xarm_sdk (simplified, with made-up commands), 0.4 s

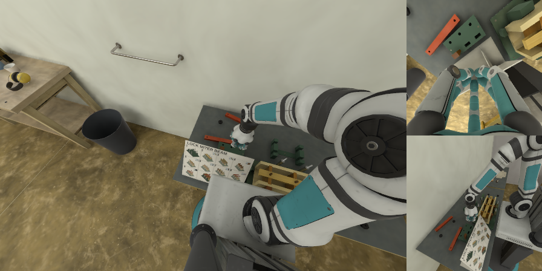R 382 121 288, 0 0 -100, -100 3 0, 13, tips 0 -15 146, 14 -5 146, 9 12 147, -8 11 147, -14 -5 147. Base. Camera 4 206 949, 48 14 -86, 29 -96 0
arm.set_servo_cartesian([381.7, 121.0, 288.3, -179.9, -0.1, -91.8])
arm.set_gripper_position(68)
arm.move_thumb(0.0, -14.5, 146.4)
arm.move_index(13.5, -4.6, 146.2)
arm.move_middle(8.5, 11.6, 146.6)
arm.move_ring(-8.2, 11.3, 146.5)
arm.move_little(-13.8, -4.6, 146.6)
base.move(0.0, 0.0, 0.0)

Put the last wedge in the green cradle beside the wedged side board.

arm.set_servo_cartesian([401.9, 157.7, 231.6, -180.0, -0.3, -91.3])
arm.set_gripper_position(213)
arm.move_thumb(0.0, -29.4, 146.4)
arm.move_index(27.8, -9.2, 146.0)
arm.move_middle(17.4, 24.2, 146.3)
arm.move_ring(-17.1, 24.0, 146.3)
arm.move_little(-28.4, -9.2, 146.4)
base.move(-0.1, -0.1, 0.0)
